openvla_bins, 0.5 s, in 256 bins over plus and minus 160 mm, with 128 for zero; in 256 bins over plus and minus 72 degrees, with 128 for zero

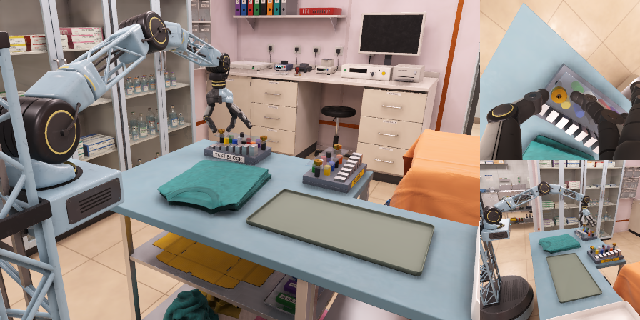R -80 -142 1676, 4 93 35, 100 -7 6, 37, tips 0 -32 176, 30 120 161, 0 29 178, -30 120 161. Base. Camera 537, 0 -94 -34

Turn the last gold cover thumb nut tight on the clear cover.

128 127 128 128 72 107 62 128 128 128 128 129 128 128 128 128 128 129 127 128 128 128
